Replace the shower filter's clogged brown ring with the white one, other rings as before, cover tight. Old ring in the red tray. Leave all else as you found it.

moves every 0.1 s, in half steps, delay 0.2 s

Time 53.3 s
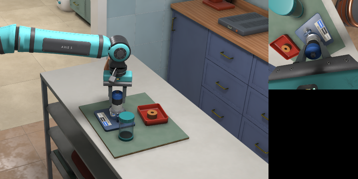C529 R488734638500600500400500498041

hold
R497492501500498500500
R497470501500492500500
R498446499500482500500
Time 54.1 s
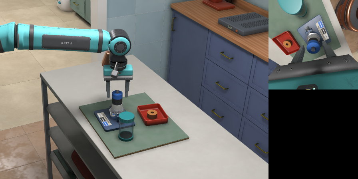C529 R488725637500600500401500487060

R523490416500450500500
R531508396498450499516
R533520386498450499500
R533526386498452499500
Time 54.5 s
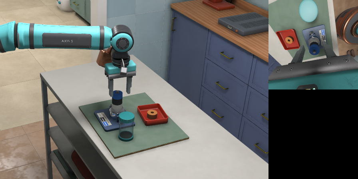C529 R491720628500600501409500459060

R528526403500458500500
R521522426500468500500
R511514457
R504506480498492499500
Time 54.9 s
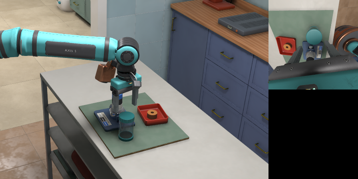C529 R497725608500600501425500434076

hold
R497498501
hold
hold
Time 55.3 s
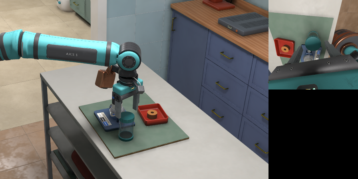C529 R498726606500600500427500431076

hold
hold
R499496504
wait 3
R497514501
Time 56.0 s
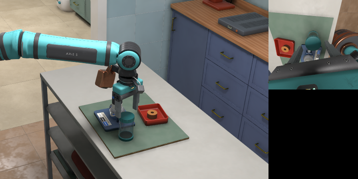C529 R498726606500600500427500431076

R497530501
R497544501
R497546501
R497538501
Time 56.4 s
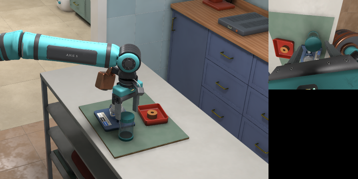C529 R498729606500600500427500431076

R498526499
R498514499
R498506499500500500476
hold
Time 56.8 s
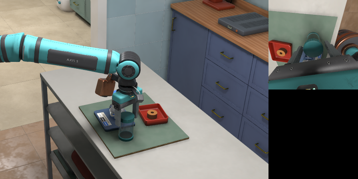C529 R498736606500600500427500431076

hold
R497498501
R497494501
R497470501500500500493
R497440501500498500504
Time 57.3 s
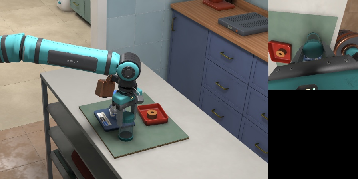C529 R498737606500600500427500431058

R495406507500490500500
R494386515500478500500
R487378532500462500500
R482380551500448500500
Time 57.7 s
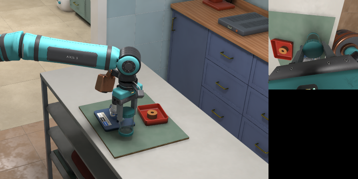C529 R497726607500600500430500429057

R475394572500442500500
R471410589500438500500
R466434607500438500500
R464456613500440500500
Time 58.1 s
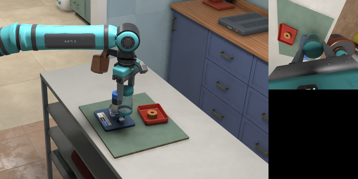C529 R495707616500600500453500411058

R466480601500448500500
R472496579500460500500
R483502547502476501500
hold
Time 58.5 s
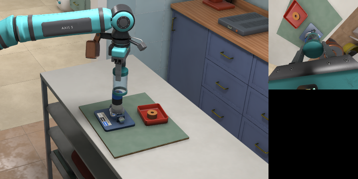C529 R489700633500600499486499401058

hold
hold
R498498499501500498500
hold
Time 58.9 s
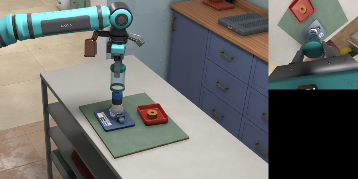C529 R488701638499600500493500400058

R498510499
R498534499
R498560499
R497580501
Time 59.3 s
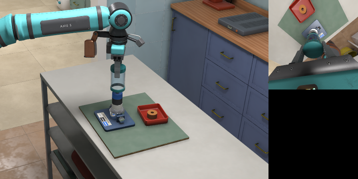C529 R488702638500600500493500400058

R496584500
R496582500
R498568499
R498548499
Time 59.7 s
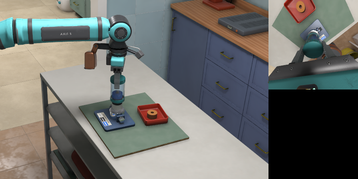C529 R488715638500600500493500400058

R498526499500512500500
R498510499500536500500
R498504499500570500500
R498504499500602500500
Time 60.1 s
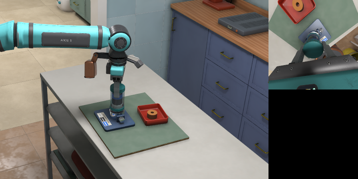C529 R488723638500600500490500401058

R498504499500626500500
R498504499500636500500
R498504499500640500500
R497504501500642500500
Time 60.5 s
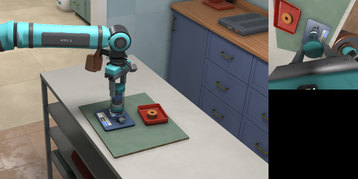C529 R488723638500600500428500430058

R497504501500642500500
R497504501500642500500
R498504499500642500500
R498504499500642500500
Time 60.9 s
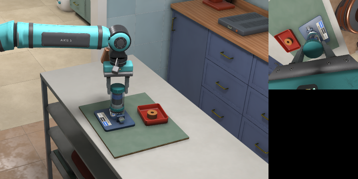C529 R488723638500600500400500496058

R498504499502642501500
R497504501502642501500
R497504501500642500500
R497504501500642500500
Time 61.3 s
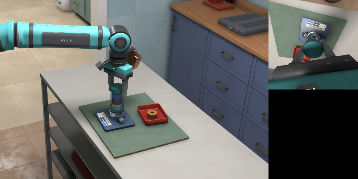C529 R488723638500600500438500578058

R497504501500642500500
R497504501500642500500
R497504501500642500500
R497504501500642500500
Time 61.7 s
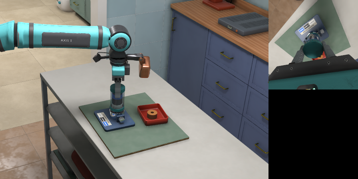C529 R488723638500600500516500599058

R498504499500642500500
R498504499500642500500
R498504499500642500500
R497504501500642500500
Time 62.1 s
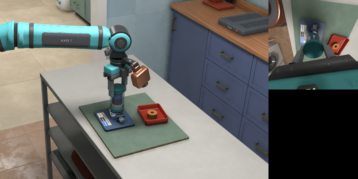C529 R488723638500600500578500562058

R497504501500642500500
R497504501500642500500
R498504499500642500500
R498504499500634500500
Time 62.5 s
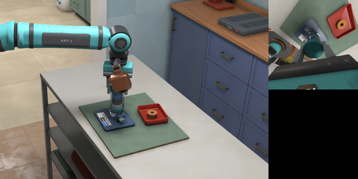C529 R488724638500600500596500474058

R498504499500614500500
R498504499500584500500
R498504499500548500500
hold
